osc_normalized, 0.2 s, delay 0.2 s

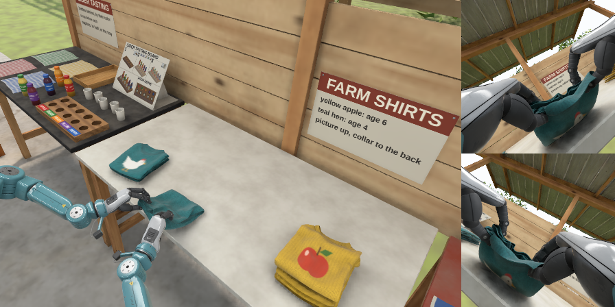R 662 -63 74, 78 35 -52, 52 11 85, 4, tips 16 36 124, 21 55 125, 4 54 125. L 662 52 74, 77 -35 -52, -52 12 -85, 4, tips 15 -36 124, 21 -55 125, 4 -55 124. Base. Camera 248 -680 906, 61 52 -60, 67 -74 4

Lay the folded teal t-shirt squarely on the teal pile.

[0.011, -0.004, 0.081, 0.008, 0.110, -0.001, 1.00, 0.000, 0.000, 0.000, 0.000, 0.000, 0.000, 0.000, 0.000, 0.000, 0.009, -0.004, 0.078, 0.007, 0.109, 0.001, 1.00, 0.000, 0.000, 0.000, 0.000, 0.000, 0.000, 0.000, 0.000, 0.000, 0.000, 0.000, 0.000]
